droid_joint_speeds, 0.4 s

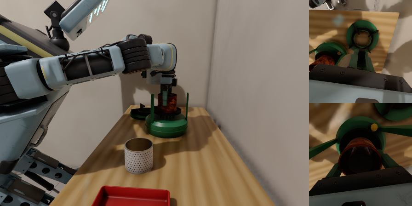R joints 137 1 -101 58 -74 89 -93, 606 6 156, 0 -1 -100, 52 85 -1, 96. L joints 146 44 -93 91 -73 102 -162, 542 256 256, 0 0 -100, 52 86 0, 16. Torso joints 301. Base. Camera 334 -757 361, 25 93 -26, 97 -26 1

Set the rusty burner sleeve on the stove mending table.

[0.20, -0.07, 0.13, -0.22, 0.10, 0.27, -0.11, 0.22, 0.00, 0.00, 0.00, 0.00, 0.00, 0.00, 0.00, 1.00, 0.000, 0.000, 0.000, 0.000]
